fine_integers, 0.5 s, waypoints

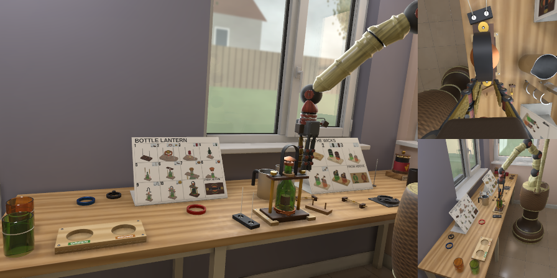R 419 343 218, 1 0 -100, 100 1 1, 31. Base. Camera -541 1095 486, 93 -33 -16, -33 -94 6
41866,34282,21782,22092,22271,142,3121,0,0,0

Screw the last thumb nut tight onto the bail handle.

40509,36324,32622,26891,16275,80,7287,-1,3,0
